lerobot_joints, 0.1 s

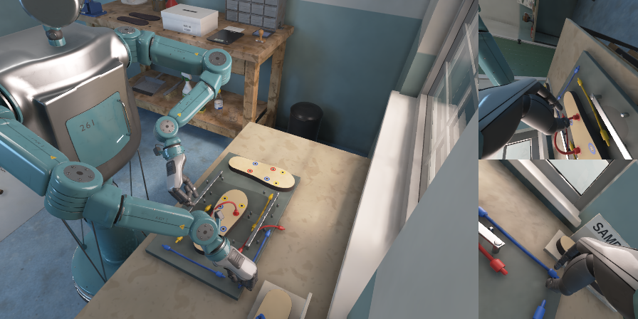R joints 85 9 -115 44 65 -35 60, 685 -124 33, 0 1 -100, 100 0 0, 13, tips 15 27 124, 15 67 126, 6 44 75. L joints 91 22 -113 119 19 -61 39, 457 2 119, 55 19 -81, -31 95 1, 9, tips 15 -30 124, 15 -64 125, 7 -44 74. Torso joints 293. Base. Camera 841 -498 817, -32 68 -65, 89 45 3
{"right_j1.pos": 84.9, "right_j2.pos": 8.9, "right_j3.pos": -114.9, "right_j4.pos": 43.8, "right_j5.pos": 65.1, "right_j6.pos": -35.5, "right_j7.pos": 59.7, "right_grip.pos": 14, "right_thumb_x.pos": 15.3, "right_thumb_y.pos": 27.0, "right_thumb_z.pos": 124.4, "right_index_x.pos": 15.4, "right_index_y.pos": 66.8, "right_index_z.pos": 125.6, "right_middle_x.pos": 6.5, "right_middle_y.pos": 44.0, "right_middle_z.pos": 74.7, "left_j1.pos": 90.7, "left_j2.pos": 22.1, "left_j3.pos": -112.7, "left_j4.pos": 119.1, "left_j5.pos": 18.5, "left_j6.pos": -61.0, "left_j7.pos": 39.4, "left_grip.pos": 10, "left_thumb_x.pos": 15.1, "left_thumb_y.pos": -29.8, "left_thumb_z.pos": 124.2, "left_index_x.pos": 15.4, "left_index_y.pos": -64.1, "left_index_z.pos": 125.1, "left_middle_x.pos": 6.7, "left_middle_y.pos": -44.1, "left_middle_z.pos": 73.9, "t1.pos": 293.3, "forward.pos": 0.0, "left.pos": 0.0, "turn_left.pos": 0.0}

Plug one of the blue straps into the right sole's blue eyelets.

{"right_j1.pos": 84.5, "right_j2.pos": 8.6, "right_j3.pos": -114.8, "right_j4.pos": 42.9, "right_j5.pos": 65.4, "right_j6.pos": -35.2, "right_j7.pos": 59.2, "right_grip.pos": 0, "right_thumb_x.pos": 15.3, "right_thumb_y.pos": 33.0, "right_thumb_z.pos": 124.4, "right_index_x.pos": 15.4, "right_index_y.pos": 60.8, "right_index_z.pos": 125.6, "right_middle_x.pos": 6.4, "right_middle_y.pos": 43.9, "right_middle_z.pos": 74.7, "left_j1.pos": 90.7, "left_j2.pos": 22.1, "left_j3.pos": -112.7, "left_j4.pos": 119.0, "left_j5.pos": 18.6, "left_j6.pos": -60.9, "left_j7.pos": 39.4, "left_grip.pos": 10, "left_thumb_x.pos": 15.1, "left_thumb_y.pos": -29.3, "left_thumb_z.pos": 124.0, "left_index_x.pos": 15.1, "left_index_y.pos": -64.9, "left_index_z.pos": 125.2, "left_middle_x.pos": 6.6, "left_middle_y.pos": -44.1, "left_middle_z.pos": 74.0, "t1.pos": 293.3, "forward.pos": 0.0, "left.pos": -0.1, "turn_left.pos": 0.0}
